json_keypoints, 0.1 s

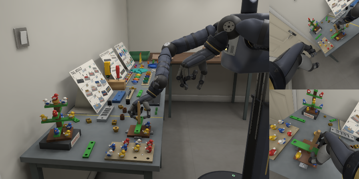R 592 74 867, 6 36 -93, 98 -19 -1, 21, tips 17 22 106, 17 72 108, 6 43 74, -10 40 66, -22 40 59. L 419 370 1131, -1 0 -100, -96 29 1, 28, tips 14 -25 125, 23 -68 125, 6 -68 125, -10 -40 66, -21 -39 60. Base. Camera 651 1128 1374, -4 -95 -31, -100 5 -3
{"right": {"points": [584.2, 30.7, 978.1, 571.6, 78.2, 866.7, 611.9, 70.5, 866.4], "thumb": [17.2, 21.5, 106.4], "index": [16.6, 72.0, 107.9], "middle": [6.3, 43.2, 74.1], "ring": [-9.9, 40.4, 65.8], "little": [-21.7, 39.6, 58.8]}, "left": {"points": [420.3, 370.8, 1251.5, 396.6, 377.4, 1131.6, 442.2, 363.4, 1131.3], "thumb": [14.4, -25.4, 124.7], "index": [23.4, -68.4, 125.2], "middle": [6.3, -67.9, 125.4], "ring": [-9.8, -40.1, 65.9], "little": [-21.0, -39.2, 59.6]}, "base": [0.0, 0.0, 0.000]}

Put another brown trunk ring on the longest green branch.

{"right": {"points": [573.6, -6.0, 996.7, 562.0, 41.8, 885.3, 602.7, 32.8, 885.0], "thumb": [17.6, 22.0, 106.9], "index": [16.5, 72.4, 107.8], "middle": [6.3, 43.3, 74.5], "ring": [-10.0, 40.3, 65.1], "little": [-21.5, 39.6, 59.1]}, "left": {"points": [420.4, 370.0, 1251.7, 396.6, 376.8, 1131.8, 442.5, 362.7, 1131.5], "thumb": [14.5, -25.5, 124.7], "index": [24.0, -68.2, 126.0], "middle": [6.3, -67.1, 125.4], "ring": [-9.9, -40.0, 65.9], "little": [-21.5, -39.3, 59.1]}, "base": [0.0, 0.0, -0.001]}
